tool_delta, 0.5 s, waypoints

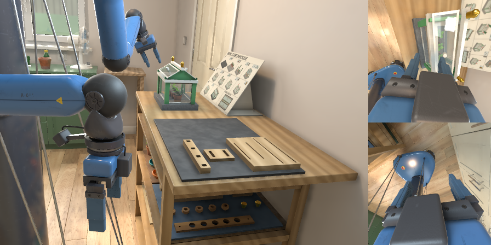R -125 348 466, 0 100 0, -5 0 -100, 94. L -134 187 1395, 41 88 24, 91 -42 -5, 49. Base. Camera 393, 3 33 94, 100 -8 0

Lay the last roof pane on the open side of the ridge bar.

L498441473517500505545 B500500500
